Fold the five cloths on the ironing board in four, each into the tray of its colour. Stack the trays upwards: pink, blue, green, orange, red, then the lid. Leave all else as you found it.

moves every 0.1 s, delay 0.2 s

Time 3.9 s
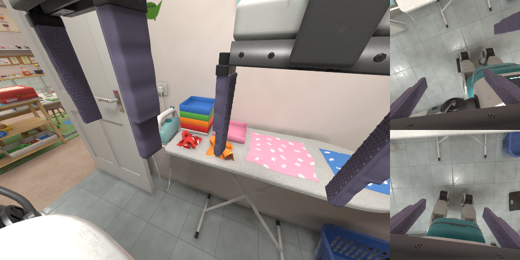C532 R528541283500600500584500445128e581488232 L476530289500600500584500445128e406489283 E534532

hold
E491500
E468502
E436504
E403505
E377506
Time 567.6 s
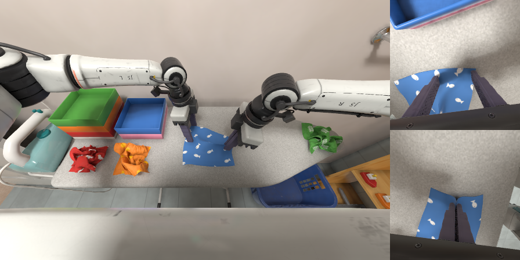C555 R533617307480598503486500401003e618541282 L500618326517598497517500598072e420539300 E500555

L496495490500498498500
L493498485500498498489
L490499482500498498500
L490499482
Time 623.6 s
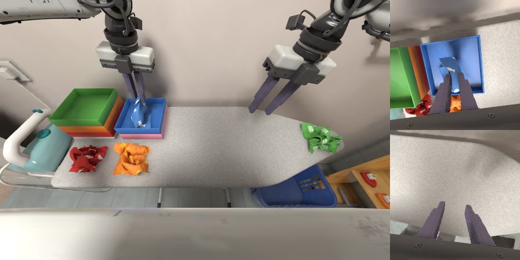C555 R554583322483599500599517500045e623530275 L453587339486599500599514501015e406513289 E500555

L500500500500500500493
L500500500500500500493
L500500500500500500493
hold
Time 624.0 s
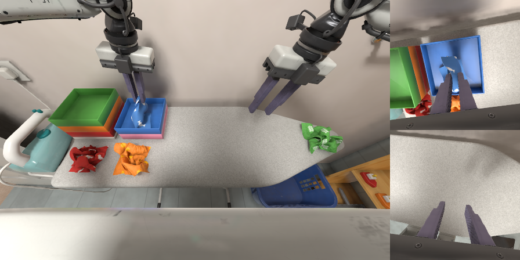C555 R554583322483599500599517500045e623530275 L453587339486599500599514501014e406513289 E500555

hold
L497498499500500504500
L493496499500501509500e513490503
L492495499500501513500
L492495498500501514500
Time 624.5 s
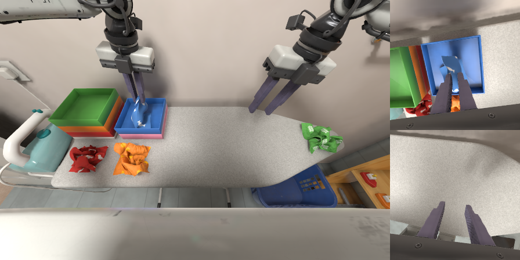C555 R554583322483599500599517500045e623530275 L452587338482598500598518501014e408511290 E500555

L490496498500502515500
L490496499500502516500
L490496499500501516500
L490496499500501517500
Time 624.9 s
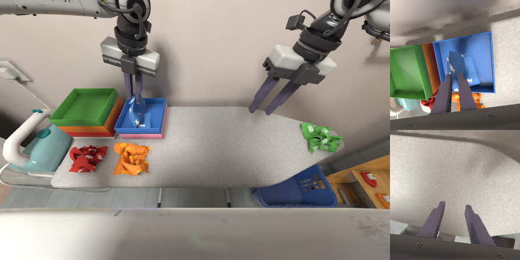C555 R554583322483599500599517500045e623530275 L447584338459591501591541498014e417508292 E500555

L489498499500502517500
L489500499501502517500
L489503499501502517500
L489505500501502518500
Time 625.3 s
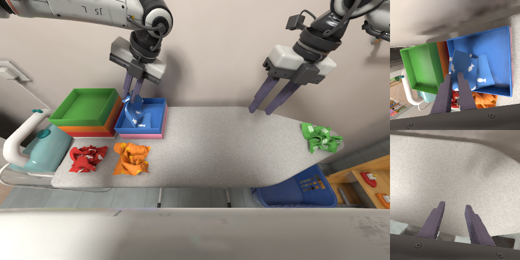C555 R554583322483599500599517500045e623530275 L443583337440580502580560497014e426508295 E500555

L490507500501501518500
L492508500501501517500
L495509501501501514500
L497510501500501510500
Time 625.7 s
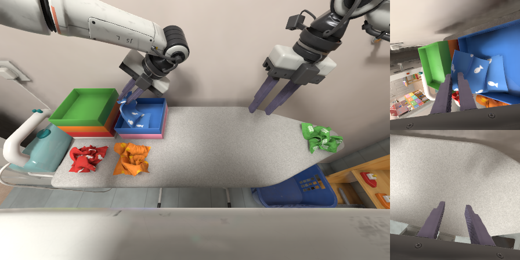C555 R554583322483599500599517500045e623530275 L438586337419558505558581497014e437512299 E500555

L498512500500501507500
L498512500501501506500
L499512501501500506500
L500512501500500505500
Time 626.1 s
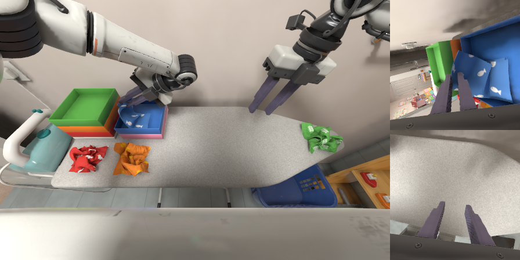C555 R554583322483599500599517500045e623530275 L437590337412548506548588497014e443518301 E500555

L500509501
L500504500500500501500
L500500500
hold
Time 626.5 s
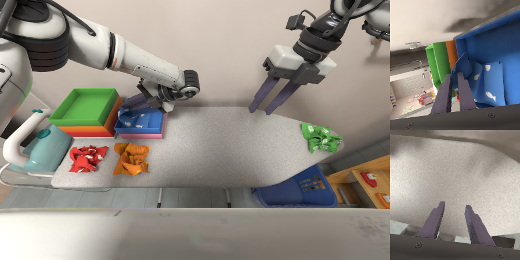C555 R554583322483599500599517500045e623530275 L437595338410542506542591497014e446522302 E500555

hold
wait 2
L501500500
L504502499500499499500
L508503497500498498500
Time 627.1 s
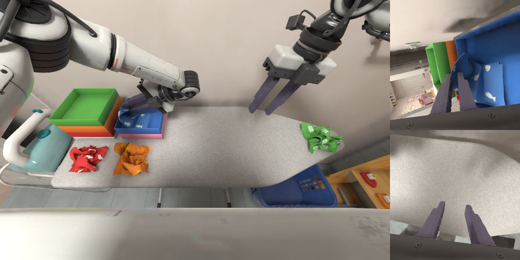C555 R554583322483599500599517500045e623530275 L437595338410542506542591497014e446522302 E500555

L510504496500498497500
L510506496499498497500
L510508496499497494500
L510508496500497490500
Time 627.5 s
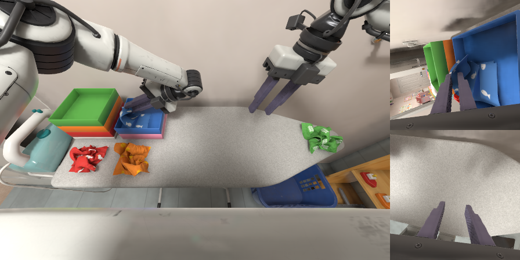C555 R554583322483599500599517500045e623530275 L441596337411545504545589498014e448524302 E500555

L510508496500497489500
L509509496500497489500
L508510497500497491500
L507509497500497492500
